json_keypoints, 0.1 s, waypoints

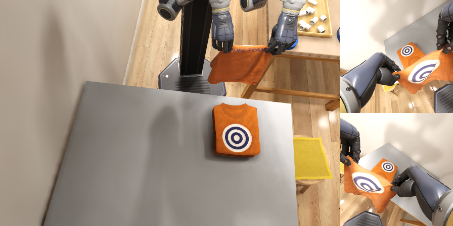R 322 44 1097, 5 20 -98, 100 -6 4, 0, tips 19 40 125, 22 55 127, 4 54 124, -12 46 122, -28 49 109. L 342 202 1096, -1 -13 -99, -99 13 0, 0, tips 12 -40 123, 22 -55 127, 1 -56 126, -12 -47 122, -28 -49 109. Base. Camera 911 -213 1890, -39 2 -92, 8 100 -1
{"right": {"points": [316.5, 19.9, 1214.7, 312.3, 44.2, 1096.8, 332.2, 43.1, 1097.6], "thumb": [19.3, 39.8, 124.9], "index": [22.2, 55.0, 127.0], "middle": [3.9, 53.7, 123.6], "ring": [-12.4, 46.4, 121.9], "little": [-27.6, 49.3, 109.3]}, "left": {"points": [343.5, 217.6, 1214.9, 331.8, 203.4, 1095.9, 351.9, 200.8, 1096.0], "thumb": [12.1, -40.2, 123.3], "index": [22.0, -55.3, 126.8], "middle": [1.1, -55.6, 125.8], "ring": [-12.3, -47.2, 121.9], "little": [-28.0, -49.3, 109.1]}, "base": [0.0, 0.0, 0.000]}

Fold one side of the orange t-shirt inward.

{"right": {"points": [319.7, 19.1, 1214.0, 314.8, 43.6, 1096.2, 334.8, 42.3, 1096.8], "thumb": [21.5, 84.0, 96.7], "index": [17.5, 23.5, 110.8], "middle": [4.7, 45.1, 119.2], "ring": [-12.4, 46.6, 122.0], "little": [-27.5, 49.3, 109.3]}, "left": {"points": [347.1, 216.5, 1214.2, 334.5, 202.9, 1095.2, 354.3, 200.1, 1095.2], "thumb": [21.8, -81.3, 97.8], "index": [18.5, -26.4, 112.1], "middle": [4.4, -42.8, 118.8], "ring": [-12.3, -48.0, 121.9], "little": [-27.9, -50.1, 109.1]}, "base": [-2.5, 0.7, 0.001]}
